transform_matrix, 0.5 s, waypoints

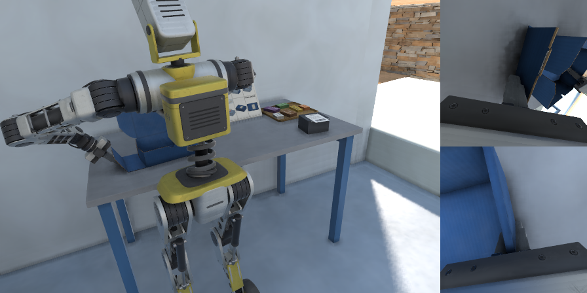R 404 -140 18, 34 -1 -94, -2 -100 0, 9. L 414 229 35, -1 -63 -78, -1 -78 63, 0. Base. Camera -783 275 575, 82 -39 -42, -46 -88 -8
right matrix: 0.939 -0.018 0.343 0.404 -0.015 -1.000 -0.011 -0.140 0.343 0.005 -0.939 0.018; gripper: 0.009
left matrix: 1.000 -0.014 -0.015 0.414 -0.021 -0.780 -0.625 0.229 -0.003 0.625 -0.780 0.035; gripper: 0.000
base: 0.000 0.000 0.000

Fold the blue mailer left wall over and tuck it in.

right matrix: 0.933 -0.016 0.359 0.405 -0.015 -1.000 -0.006 -0.139 0.359 0.000 -0.933 0.009; gripper: 0.007
left matrix: 1.000 -0.018 -0.020 0.414 -0.027 -0.776 -0.630 0.209 -0.004 0.630 -0.776 0.044; gripper: 0.032
